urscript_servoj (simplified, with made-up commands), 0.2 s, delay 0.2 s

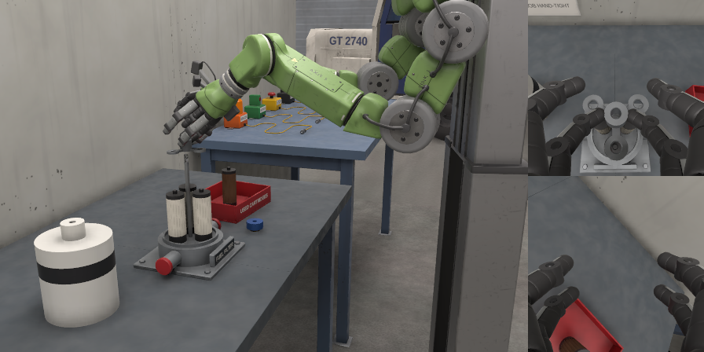R joints -6 -30 57 80 151 67 -137, 596 -189 254, 76 -9 -64, 35 -78 52, 80, tips 18 -48 146, 18 48 147, -18 48 147, -18 -48 147. L joints -16 -28 39 109 22 -83 115, 525 81 290, 73 -18 -66, -25 -97 -1, 59, tips 19 37 147, 18 -38 146, -18 -18 149, -18 19 149. Torso joints 821. Base. Camera 201 1182 524, 13 -95 -28, -99 -13 -1
right: servoj([-0.0963, -0.5305, 0.9879, 1.3904, 2.6280, 1.1643, -2.3956])
right: rq_move(93)
right: set_thumb([0.018, -0.048, 0.146])
right: set_index([0.018, 0.048, 0.147])
right: set_middle([-0.018, 0.048, 0.147])
right: set_ring([-0.018, -0.048, 0.147])
left: servoj([-0.2727, -0.4953, 0.6747, 1.8964, 0.3868, -1.4486, 2.0023])
left: rq_move(136)
left: set_thumb([0.019, 0.037, 0.147])
left: set_index([0.018, -0.038, 0.146])
left: set_middle([-0.018, -0.018, 0.149])
left: set_ring([-0.018, 0.019, 0.149])
set_torso([0.821])
set_base([0.000, 0.000, 0.0000])

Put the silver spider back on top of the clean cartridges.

right: rq_move(92)
right: set_index([0.018, 0.048, 0.146])
left: servoj([-0.2563, -0.5009, 0.6319, 1.8853, 0.3810, -1.3571, 1.9426])
left: set_middle([-0.018, -0.005, 0.145])
left: set_ring([-0.018, 0.006, 0.145])
